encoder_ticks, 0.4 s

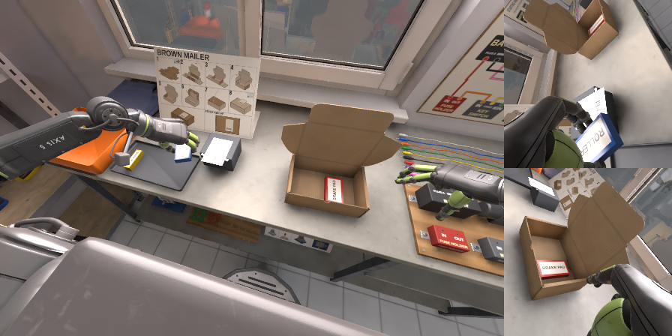R joints 5 68 1 112 92 -64 -29, 422 -324 159, 9 10 -99, 67 73 14, 96, tips 15 -12 123, 23 103 125, 6 106 125, -10 40 66, -21 39 59. L joints 2 80 -10 115 -87 48 129, 421 343 131, 30 13 -95, -42 91 -1, 45, tips 15 -16 125, 24 -76 125, 6 -76 125, -10 -42 56, -22 -42 51. Torso joints 395. Base. Head 16 54. Camera 90 20 594, 56 16 -81, 28 -96 0
2109,2818,2056,3320,3098,1321,1716,96,15,-12,123,23,103,125,6,106,125,-10,40,66,-21,39,59,2076,2964,1935,3355,1054,2595,3513,45,15,-16,125,24,-76,125,6,-76,125,-10,-42,56,-22,-42,51,395,0,0,2048,2231,2666

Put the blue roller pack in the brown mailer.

2109,2818,2057,3320,3098,1321,1716,96,15,-12,123,24,105,124,6,106,125,-10,41,66,-22,40,59,2301,2765,1784,3424,873,2761,3639,30,16,-27,123,24,-72,124,7,-70,123,-10,-43,56,-21,-41,51,395,0,0,2048,2230,2665
